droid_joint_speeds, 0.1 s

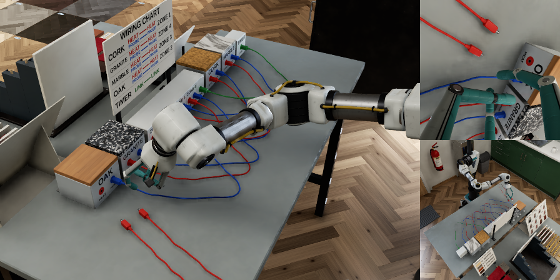R joints 76 16 -74 92 46 -101 87, 719 -27 82, 43 -16 -89, 83 -31 45, 38, tips 0 37 173, 17 9 200, -17 9 200. Torso joints 331. Base. Camera 246 740 936, 28 -73 -62, -93 -36 0

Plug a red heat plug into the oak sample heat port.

[0.00, -0.50, -0.07, -0.45, -0.08, -0.05, 0.24, 0.78, 0.000, 0.000, 0.000, 0.000, 0.000, 0.000, 0.000, 0.000, 0.000, 0.009, 0.000, 0.000, 0.00]
